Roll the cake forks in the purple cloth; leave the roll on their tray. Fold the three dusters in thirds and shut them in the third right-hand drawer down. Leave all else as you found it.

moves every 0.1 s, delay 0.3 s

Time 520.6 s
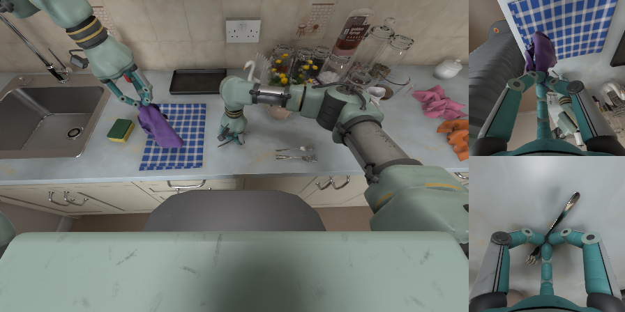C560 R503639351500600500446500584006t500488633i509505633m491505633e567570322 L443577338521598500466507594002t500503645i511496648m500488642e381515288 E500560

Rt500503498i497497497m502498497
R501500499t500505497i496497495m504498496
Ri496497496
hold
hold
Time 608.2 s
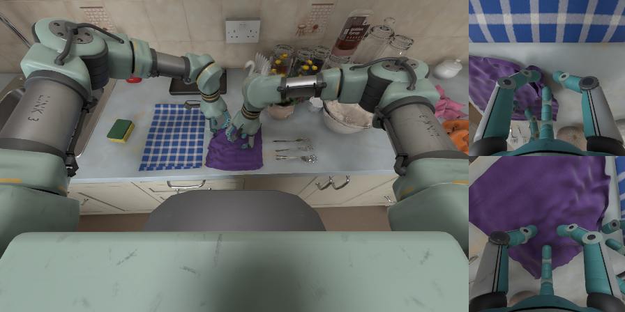C560 R509633344482598500451491587037t500473647i523514646m477513647e583554322 L486632361505600500448503585025t500520647i518490647m482490647e432540324 E500560

R500501499 L500498498
R500503499
R500505499
R500505499
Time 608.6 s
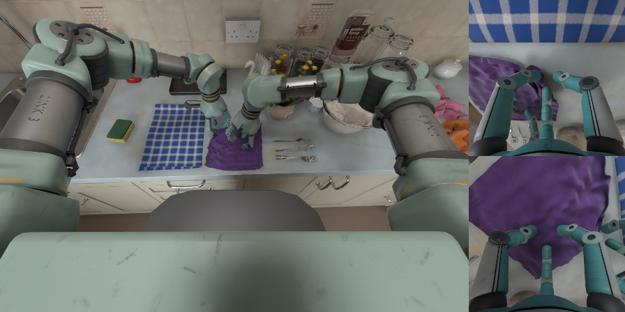C560 R509633344482598500451491587037t500473647i523514646m477513647e583555322 L486632361505600500448503585025t500520647i518490647m482490647e432541324 E500560

R500506499
R500506499
R501506499
R500499499
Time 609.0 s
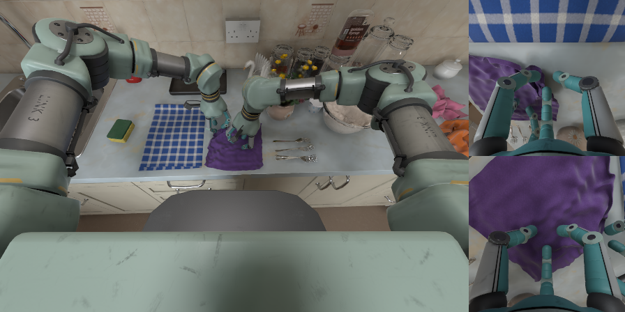C560 R509635344482598500451491587037t500473646i523514646m477513647e583556322 L486632361505600500448503585025t500520647i518490647m482490647e432540324 E500560

hold
hold
hold
hold
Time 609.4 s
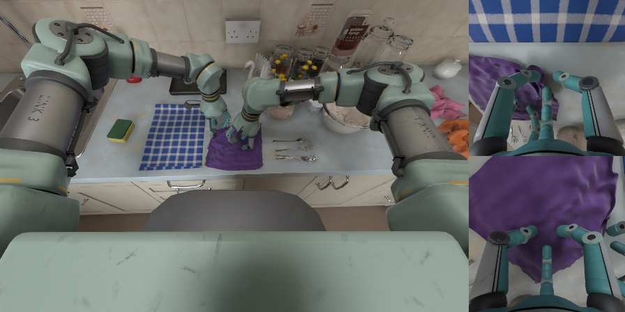C560 R509635345482598500451491587037t500474646i523514646m477513646e583557322 L486632361505600500448503585025t500520647i518490647m482490647e432541324 E500560

hold
R501501498
R501502498
hold
R500502498t500499501
hold
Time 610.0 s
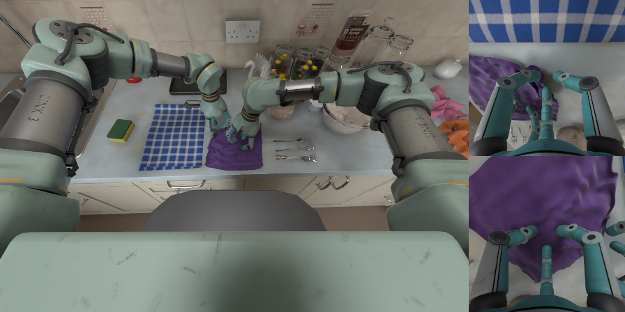C560 R509636345482598500451491587037t500474646i523514646m477513646e583557322 L486632361505600500448503585025t500520647i518490647m482490647e432540324 E500560

hold
Rm499500501
Rt500498501 L500501499
L500502498
L500504498
Rt500498501 L501505498
Rt500497501 L501506498
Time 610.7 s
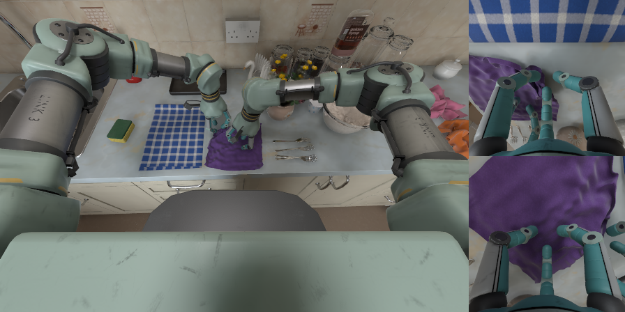C560 R509635345482598500451491587036t500474646i523514646m478513647e583557322 L486633361505600500448503585025t500520647i518490647m482490647e432541324 E500560

Rm498500501 L501506498
L500504498
L500502499
L500500499
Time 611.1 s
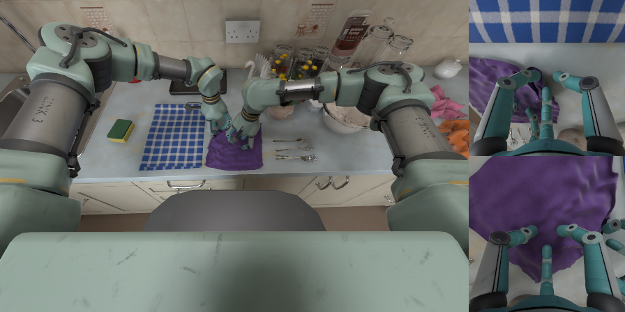C560 R509635345482598500451491587036t500474647i523514646m478513647e583556322 L486635361505600500448503585025t500520647i518490647m482490647e432542324 E500560

Rt500497501
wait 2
L500500499
L500501499
L500502499
Rm497501500 L500503498
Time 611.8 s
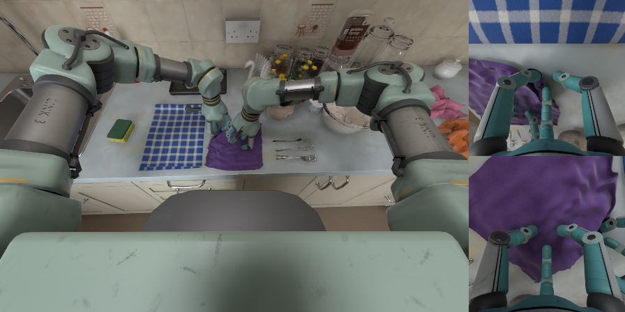C560 R509635345482598500451491587036t500474647i523514646m477513647e583557322 L486636361505600500448503585025t500520647i518490646m482490647e433543325 E500560

hold
Rt500496501 Lt500501500
Rm498501501 L500502498
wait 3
Li502499501
Rt500496502m499501501 Lt500501501
hold
hold
Rm499501501 Lt500496500i497502501m504503500
Rt500495501 Lt500495500
Lt500495500i496502500m505503500
Lt500495500i496502500m505503500
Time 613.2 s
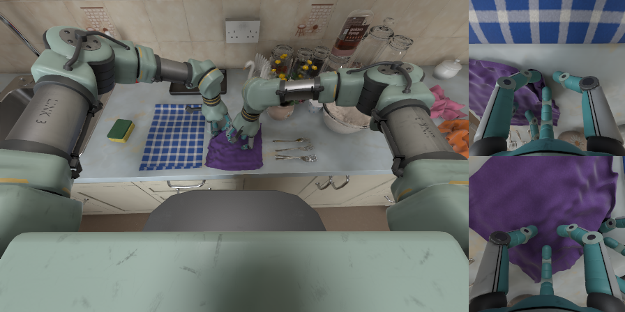C560 R509635345482598500451491587037t500474647i523514646m477513647e583557322 L486636361505600500447502585021t500519647i516491646m484491647e433543325 E500560

Lt500495500i496502500m505502500
Lt500495500m505503500
Rm499502501 Lt500495500i497502500m505503499
Lt500496500i497502500m505503499
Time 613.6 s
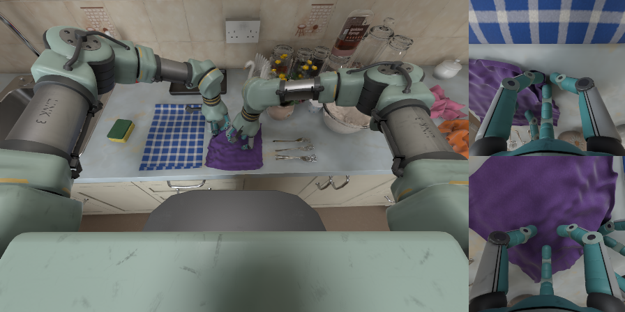C560 R509635345482598500451491587037t500473647i523514646m477513647e583557322 L486636361505600500448502585010t500513646i511493646m489494647e433543325 E500560

Lt500496501i497502501m505503500
L500502498t500496500i497502501m504502500
Lt500495500i496503500m506503499
Lt500493499i499501499m507503499
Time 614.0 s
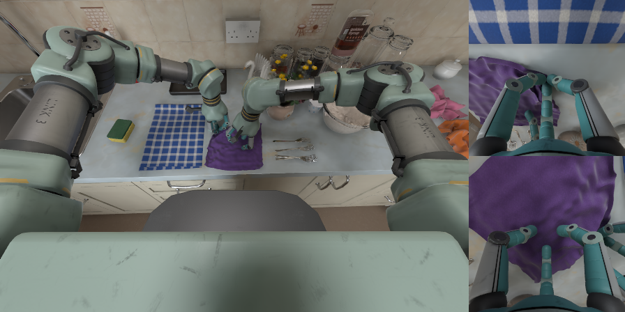C560 R509635345482598500451491587037t500473646i523514646m477513647e583557322 L486636361505600500448502585002t500508647i509495646m493496647e433543325 E500560

Rt500497502m500502501 Lt500492499
Lt500485491i482511488m519510487
L500503497t500473481i466520473m533519470
R500503499 Lt500465470i458525457m542524452
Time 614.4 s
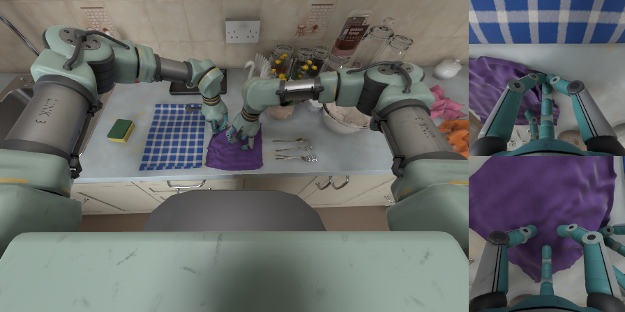C560 R509635345482598500451491587038t500473647i523514646m477513647e583557323 L486636362505600501448502585000t500506649i509494648m494497649e433543325 E500560

Rm499501500 Lm541524454
Rt500497501 Lt500465471
Li460524459
hold
hold
hold
Rt500497500m499500500 L499503498
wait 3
Rt500499501i499499500m501499500 L499502498
Rt500505498i493496497m507496497
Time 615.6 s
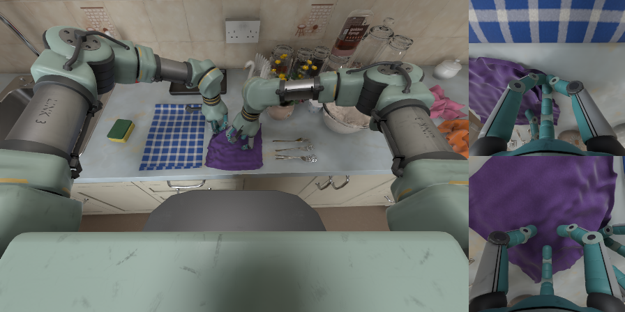C560 R509635345482598500451491587038t500473646i523514646m477514646e583557323 L486636362506600500448503585000t500505648i507495647m494497648e433543325 E500560

Rt500510496i487492494m513492494
Rt500512496i486492494m514492494
Rt500507498i492496497m507495497
Rt500492504i511506505m489506505
hold
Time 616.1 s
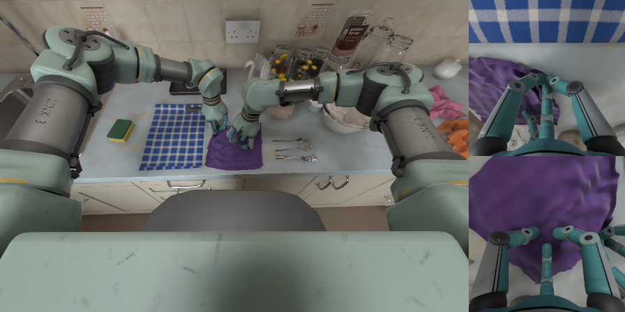C560 R509636345482598500451492587015t500481643i512507642m488507642e583557322 L486636361506600500448503585000t500505648i507495647m494497648e432543325 E500560

Rt500490504
Rt500492503
Rt500492502m495503501 L498502498
Rt500492502m495503502 L497500499
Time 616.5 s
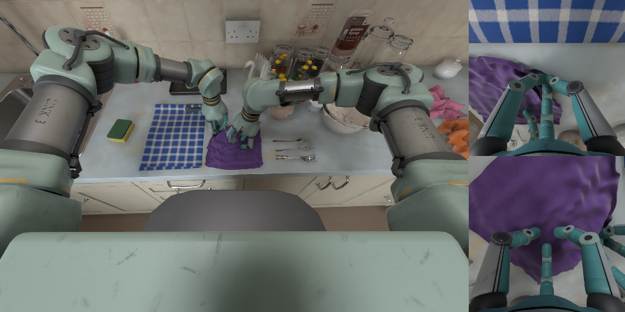C560 R509636345482598500451491587030t500478645i521512646m480511645e583557322 L486636361506600500448503585000t500505648i507495647m494497648e433543325 E500560

Rt500492502 L495499501
Rt500492503 L494498502
Rm496503502 L494497503
L495497503
Rt500493502 L495497503501500500500
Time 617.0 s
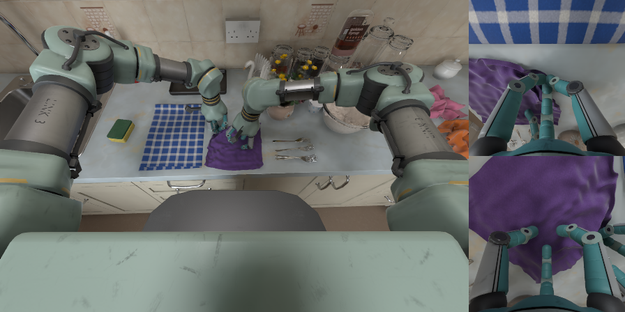C560 R509636345482598500451491587035t500475646i523513647m478512646e583557322 L485636362506600500448503585000t500505648i507495647m494497648e432543324 E500560

Rt500493502m496503501 L495498503
L495498504
Rt500493502 L495499504501500500500
Rt500493502 L495499504
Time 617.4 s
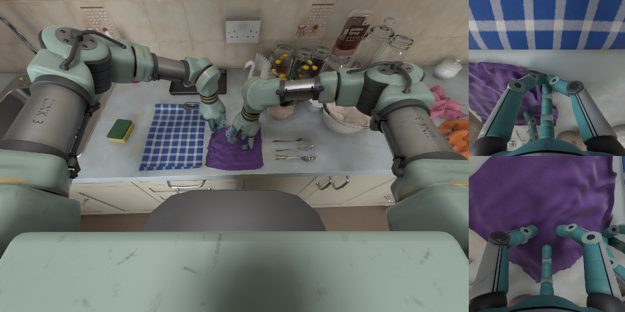C560 R509635345482598500451491587036t500474646i523513647m477513647e583557322 L484635363505600500448502585000t500505648i507495647m494497648e431543324 E500560

L495499503501500500500
L495499504
L495499504501499500500
L495499504
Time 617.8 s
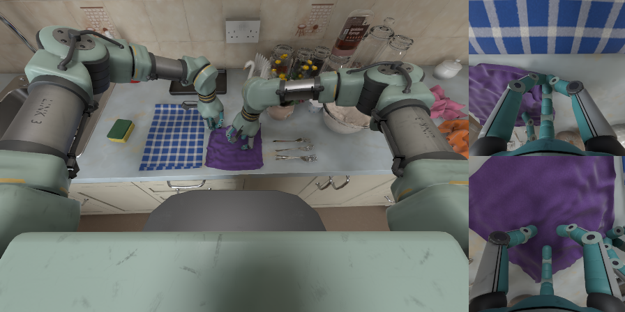C560 R509635345482598500451491587037t500474647i523513647m476514647e583557322 L482635365506600501448502585000t500505648i507495647m494497648e430543324 E500560

Rm498501501 L495498504
L495498504501500500500
L495498503
L495499503
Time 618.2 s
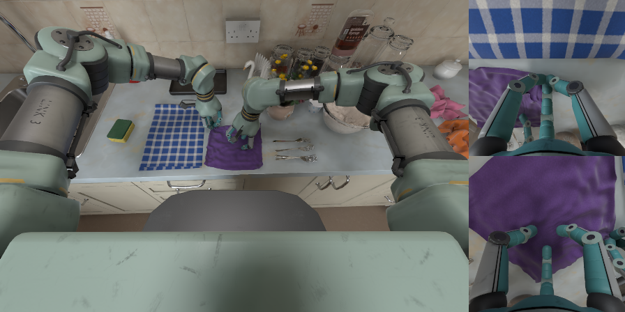C560 R509635345482598500451491587037t500473647i523513647m476514647e583557322 L480635367506600502447501585000t500505648i507495647m494497648e430543324 E500560

L495499504501500501500
L495499504
L495499504502500501500
L495499504
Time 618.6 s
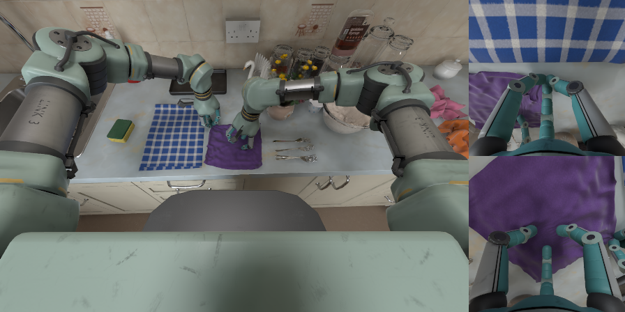C560 R509635345482598500451491587037t500473647i523513647m476514647e583557322 L478635368506600503447501585000t500505648i507495647m494497648e429544324 E500560

R501503497m498500501 L495499504
L495498504501500500500t500465472
Rm499500501
hold
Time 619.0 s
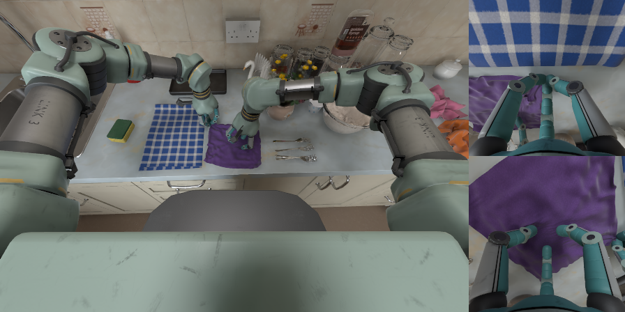C560 R509635345482598500451491587037t500473647i523513647m477514647e583557322 L477635370505600504447499585000t500505648i507495647m494498648e429544324 E500560

hold
R501497497 L499499499501500499500
R501489497m498499501 L499499499501501497500
R503479497 L499498498501502496500
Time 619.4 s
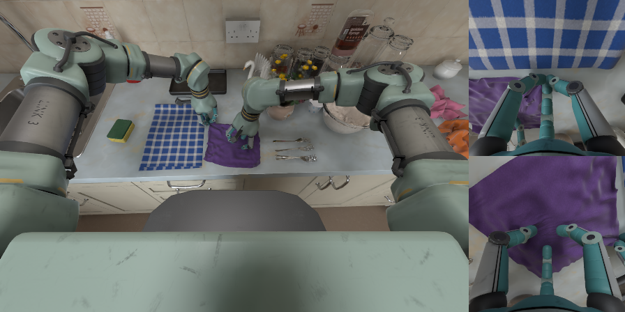C560 R509635345482598500451491587037t500473647i523513647m477514647e583557322 L476635371505600505447499585000t500505648i507495647m494497648e428544324 E500560

R506472497500501499500t500502499m501499499 L501497497501503494500
R515475494500505498500t500505499 L501497497501504494500
R525483491499508496500t500506499 L501498497501504493500
R533490489499510496500 L500498497501504493500
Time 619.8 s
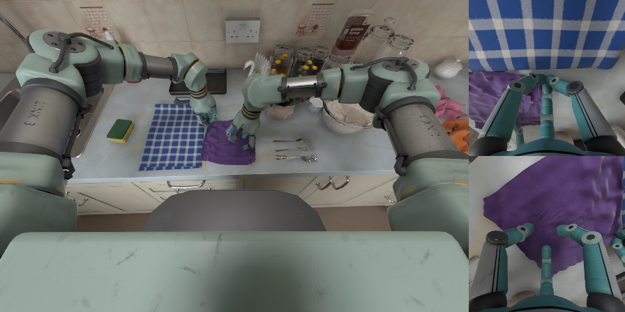C560 R510630344482598500451491587042t500468648i523513647m475513648e584552322 L476635371509599506449500586000t500505648i507496647m494498648e425544322 E500560

R536492489499511496500t500502499 L501498497502503493500
R536492489499511496500 L500497498502503493500
R536491489499511495500 L501498498502503493500
R535492488498511495500 L500498498501504493500
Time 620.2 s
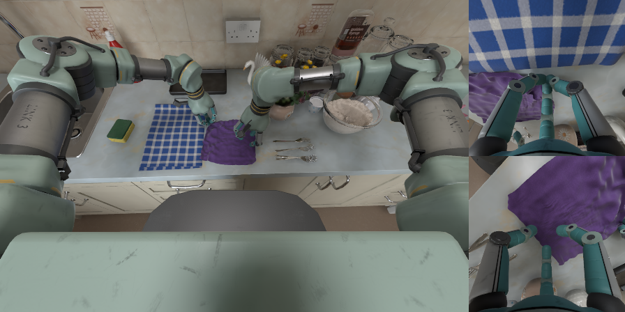C560 R520626341487599501460494592037t500474647i523513647m477513647e592547320 L476635370518598506453503588000t500505648i507496647m494498648e421546321 E500560

R535492488498511495500 L500498498501504493500
R535492489498511496500 L499498498501504494500
R535491489499511496500 L500498498502504494500
R535492489499512496500 L501498497501504493500
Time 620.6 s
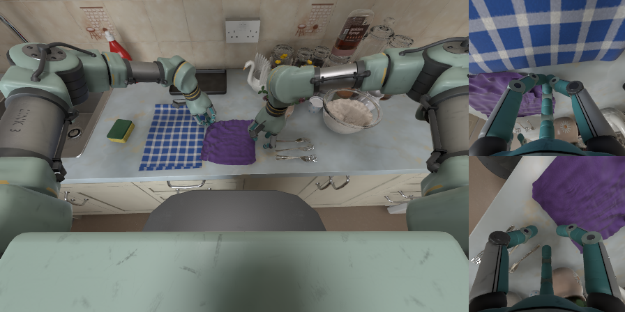C560 R534623337493600500474498597037t500474646i523513647m477513647e600542316 L476634370527596507457505590000t500505648i507496647m494498648e416548320 E500560

R534492489499511495500 L500498497501503493500
R529493490499509496500 L500498498501503494500
R522494492499507497500 L500498498501502496500
R513496495
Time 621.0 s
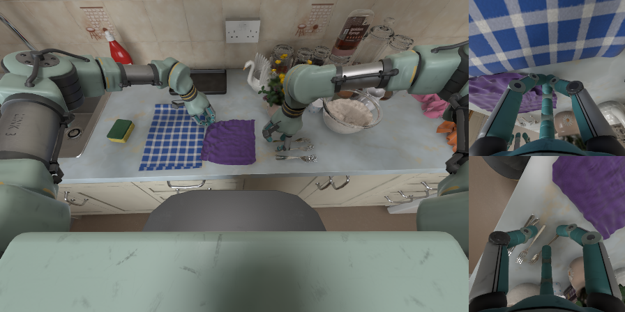C560 R546620334498600500487500599037t500474646i523513647m477513647e608538311 L477634370535594507462507592000t500505648i507496647m494498648e412551318 E500560

hold
R501499499500500499500
hold
hold
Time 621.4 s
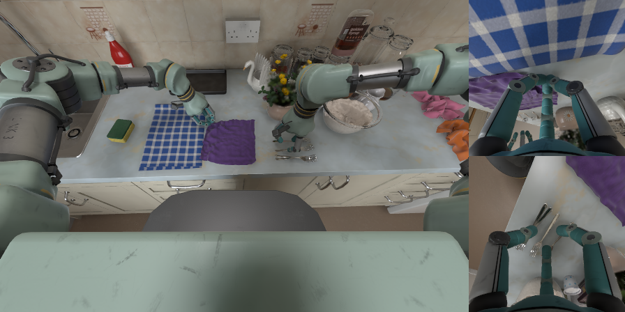C560 R551619333499600499492501600037t500474646i523513647m477513647e612536308 L477634370537593507463508593000t500505648i507496647m494498648e411552317 E500560

hold
hold
hold
L500498498
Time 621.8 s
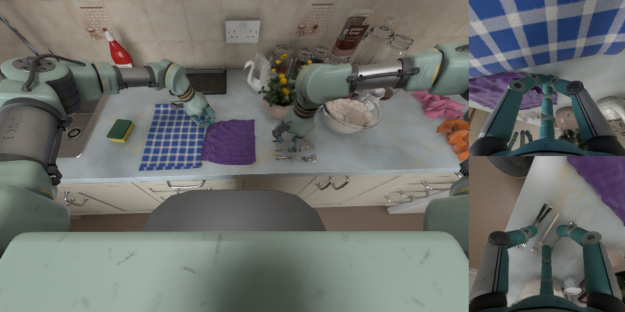C560 R551620333500600499492501600037t500474646i523513647m477513647e612536308 L477634370537593507463508593000t500505648i507496647m494498648e411552317 E500560

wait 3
Rt500499500m500501500
Rt500490503i508505503m492505503
Rt500472506i524514505m476514505
Rt500455502i539523502m461522502
Rt500458497i539523497m461523497
Rt500473495
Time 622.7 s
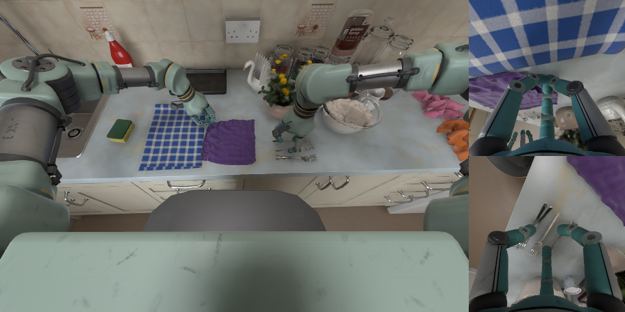C560 R550620333500600499492501600072t500455652i537522651m462522651e612536308 L477634370537593507463508593000t500505648i507496647m494498648e411552317 E500560

Rt500486496i513507496
hold
Ri502501499m498501499
Rt500501500
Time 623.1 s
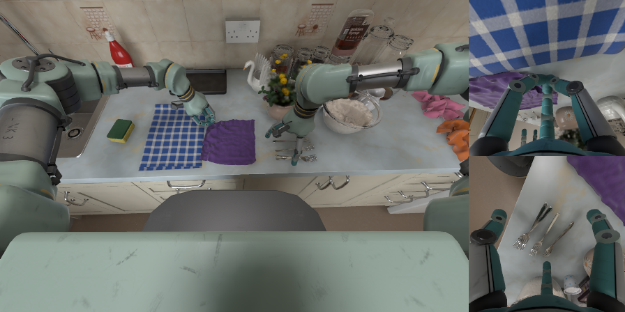C560 R550620333500600499492501600142t500420647i569540648m431540648e612536308 L477634370537593507463508593000t500505648i507496647m494498648e411552317 E500560

Rt500501500
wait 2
R501499498500496500500t500506500i496498500m504497500
R501499498500492500500t500513500i490494500m510494500
R502500498500486500500i490494500m510494500
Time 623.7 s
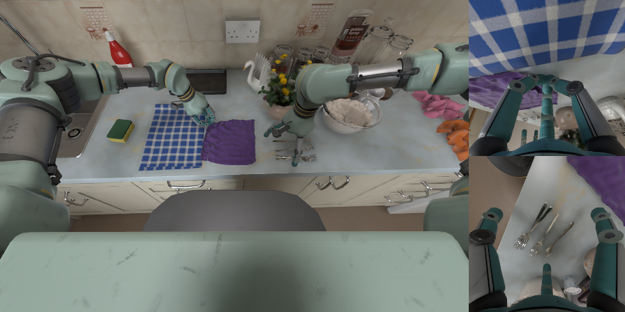C560 R550620333500600499492501600142t500418646i571541647m429541647e612536308 L477634370537593507463508593000t500505648i507496647m494498648e411552317 E500560

R502500498500481500500t500509500i491495500m509495500
R502500497500478500500t500506500i491495500m509495500
R502500497500476500500t500505500i491495500m509495500
R502501497500476500500t500505500i491495500m509495500
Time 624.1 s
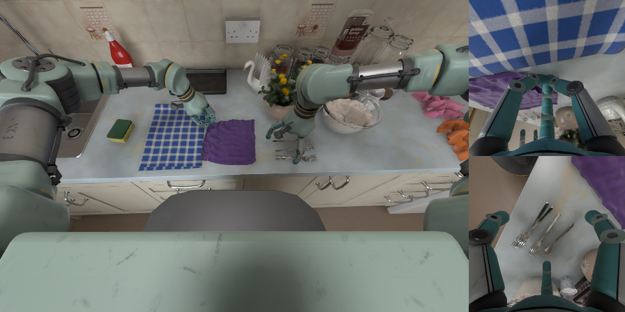C560 R551620333500600499478501598122t500432647i560534647m440534647e613537308 L477634370537593507463508593000t500505648i507496647m494498648e411552317 E500560

R502501497500477500500t500506500i491495500m509495500
R503501497500477500500t500507500i491495500m510495500
R502500497501477500500t500508500i490495500m510494500
R502500498501477500500t500508500i490494498m510494498
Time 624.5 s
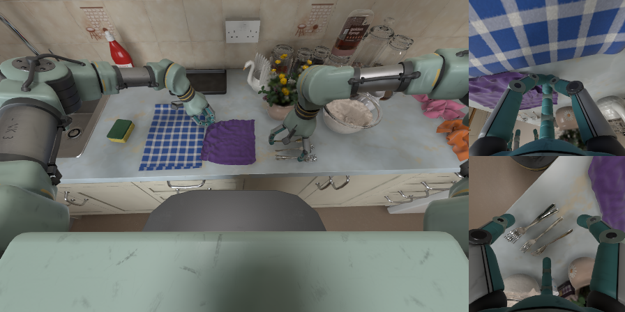C560 R552620332500600499452501587101t500439647i549528647m451528647e614539307 L477634370537593507463508593000t500505648i507496647m494498648e411552317 E500560

R502500498500477500500t500508500i490494494m510494493
R503501498500477500500t500508500i490494490m510494489
R503501497500477500500t500509497i489494488m510494488
R502501497500477500500t500512492i491494491m509495492
